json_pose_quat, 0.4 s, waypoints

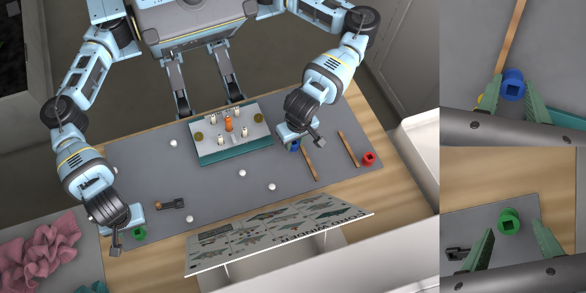R 669 -355 65, 0 0 -100, 0 -100 0, 56. L 560 164 39, 0 0 -100, 12 -99 0, 31. Base. Camera 1017 -133 1062, -45 7 -89, 30 95 -8
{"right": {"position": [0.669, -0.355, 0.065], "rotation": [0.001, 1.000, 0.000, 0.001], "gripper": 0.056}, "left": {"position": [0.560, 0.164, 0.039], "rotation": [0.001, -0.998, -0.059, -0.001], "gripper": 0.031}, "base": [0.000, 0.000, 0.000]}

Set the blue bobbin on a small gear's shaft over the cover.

{"right": {"position": [0.669, -0.355, 0.066], "rotation": [0.001, 1.000, -0.004, 0.000]}, "left": {"position": [0.539, 0.126, 0.097], "gripper": 0.000}}
